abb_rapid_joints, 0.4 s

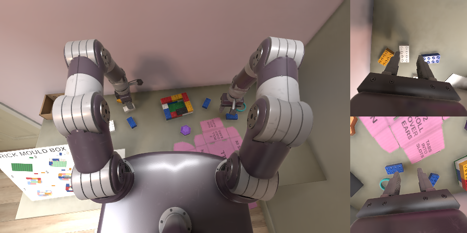R joints 13 34 39 88 0 20 -10, 426 -271 95, -1 0 -100, 5 100 0, 46. L joints 8 47 27 81 0 24 98, 482 250 79, 1 0 -100, -96 -28 0, 46. Torso joints 793. Base. Head 0 63. Camera 6 0 848, 45 0 -89, 0 -100 0
T_ROB_R: MoveAbsJ [12.7,33.9,38.6,87.7,-0.3,20.1,-9.5], vmax, fine, tool0;
T_ROB_R: g_MoveTo 46.2;
T_ROB_L: MoveAbsJ [8.4,47.0,27.2,81.1,0.5,24.4,97.6], vmax, fine, tool0;
T_ROB_L: g_MoveTo 45.9;
Set_torso [792.5];
Set_base [0.0,0.0,0.0];
Set_head [-0.1,62.9];

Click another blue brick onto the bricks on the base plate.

T_ROB_R: MoveAbsJ [4.6,44.1,33.4,76.1,-0.2,26.5,15.0], vmax, fine, tool0;
T_ROB_L: MoveAbsJ [8.4,46.9,27.2,81.1,0.5,24.4,97.6], vmax, fine, tool0;
Set_base [-0.1,-0.3,0.0];
